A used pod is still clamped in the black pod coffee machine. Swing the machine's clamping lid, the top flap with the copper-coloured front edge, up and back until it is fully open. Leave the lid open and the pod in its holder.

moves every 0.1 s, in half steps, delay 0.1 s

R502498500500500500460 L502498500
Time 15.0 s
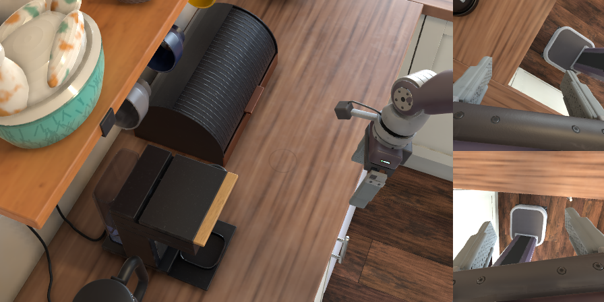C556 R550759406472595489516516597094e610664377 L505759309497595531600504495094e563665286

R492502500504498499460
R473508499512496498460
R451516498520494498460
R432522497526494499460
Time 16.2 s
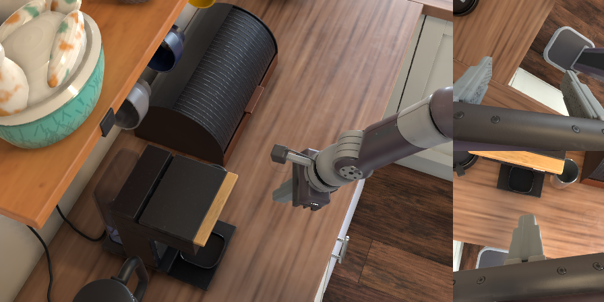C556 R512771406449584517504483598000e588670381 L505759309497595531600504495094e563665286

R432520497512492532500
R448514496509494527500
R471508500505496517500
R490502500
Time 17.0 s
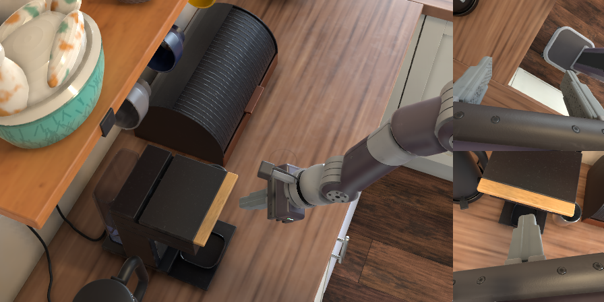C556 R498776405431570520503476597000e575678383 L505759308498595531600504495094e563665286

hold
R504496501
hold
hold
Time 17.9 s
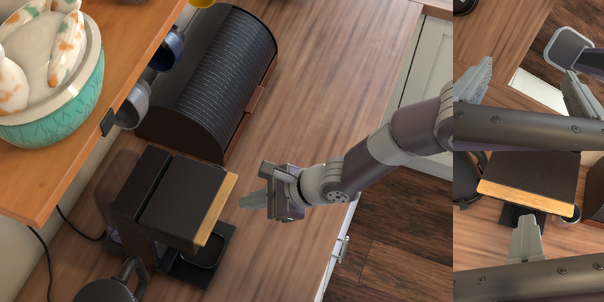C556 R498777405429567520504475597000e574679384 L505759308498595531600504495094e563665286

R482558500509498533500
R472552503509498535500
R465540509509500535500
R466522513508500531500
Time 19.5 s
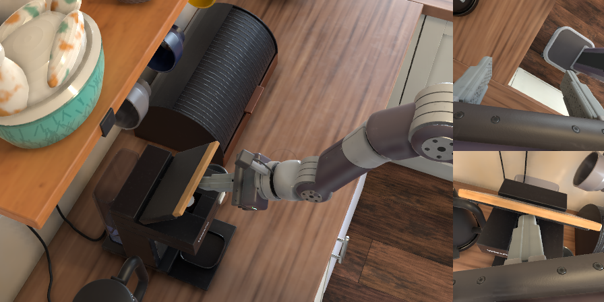C556 R477764412416547525511470595000e569683385 L505759309498595531600504495094e563665286

R442458526495500483500
R446470525495502485500
R451480522496502489500
R461488518498500490500
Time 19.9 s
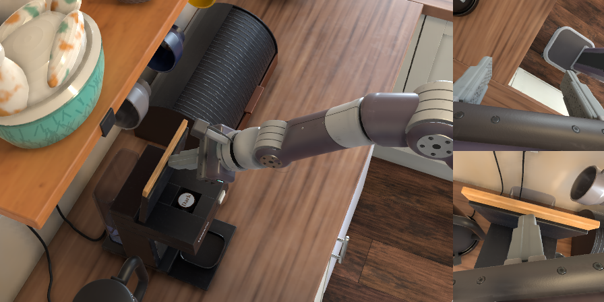C556 R464755417423559523508473596000e566685387 L505759309497595531600504495094e563665286

R472494514498500492500
R484496509
R493496505
R508498498
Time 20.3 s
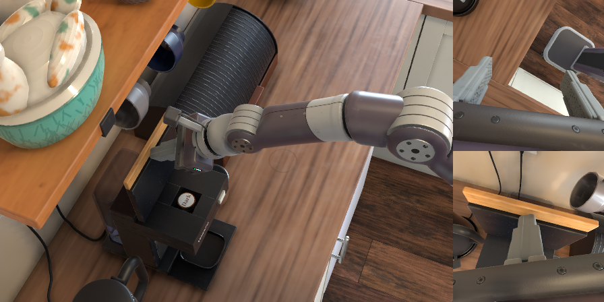C556 R457753420427564522506474596000e561690388 L505759309498595531600504495094e563665286

R521498492501500504500
R519500492501500504500
hold
hold
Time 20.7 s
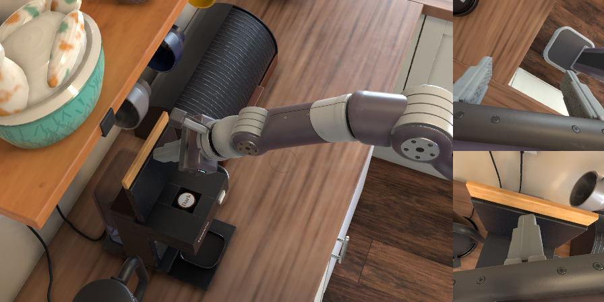C556 R459753419426563523507473596000e563688388 L505759308498595531600504495094e563665285

hold
R527498493499500496540
R554496483499500494540
R579492476496500491540
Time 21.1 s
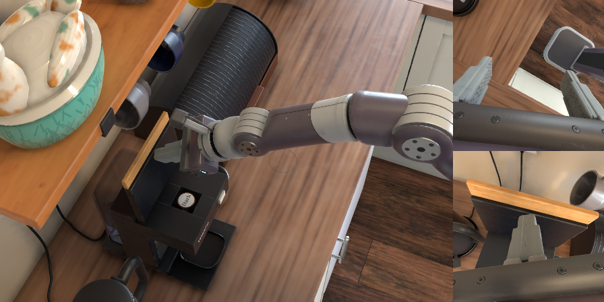C556 R461754419426564523507474596011e564687388 L505759309498595531600504495094e563665286

R594494471496500489540
R602494470495500487540
R598496470495500485514
R581496476497500486500
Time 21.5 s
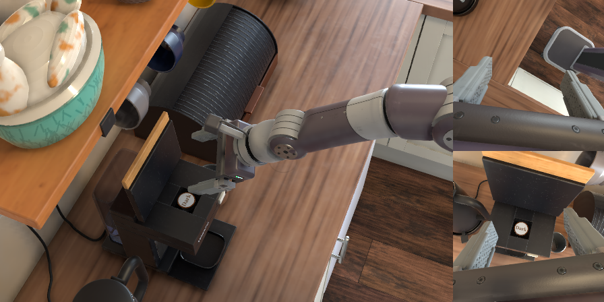C556 R479753413431569521505475597091e576677384 L505759308498595531600504495094e563665285

R560498482498500490500
R533500489
hold
R504498499500500498500
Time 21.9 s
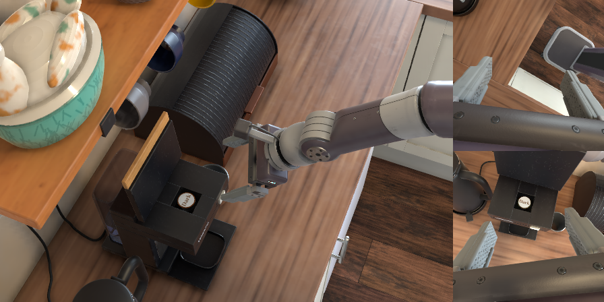C556 R491752409435574520504477597094e584672381 L505759309498595531600504495094e562665286

hold
hold
hold
hold
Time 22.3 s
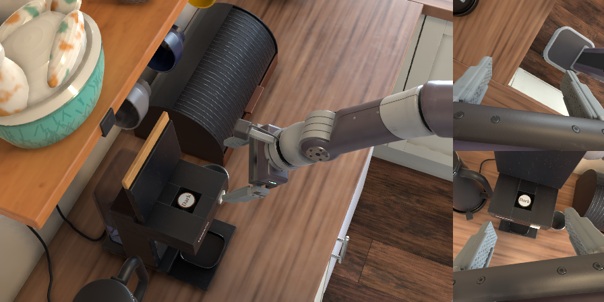C556 R492752409436574520503477597094e584672381 L505759309498595531600504495094e563665286

hold
R504496499
hold
hold
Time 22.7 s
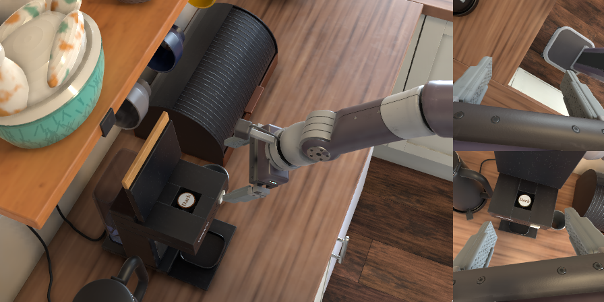C556 R492752409436574520503477597094e585671381 L505759309498595531600504495094e563665286

hold
hold
hold
hold
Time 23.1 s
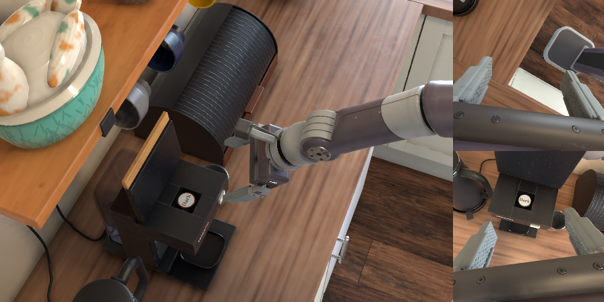C556 R492752409436574520503477597094e585671381 L505759309498595531600504495094e563665286

hold
hold
hold
hold
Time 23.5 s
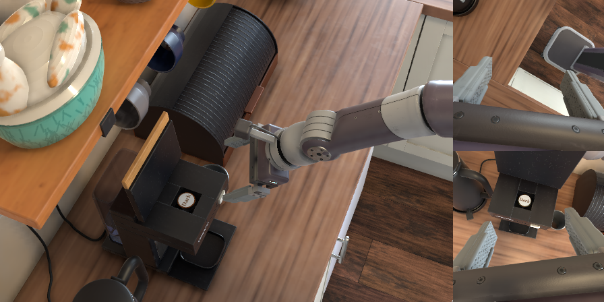C556 R492752409436574520503477597094e585671381 L505759309498595531600504495094e563665286

done
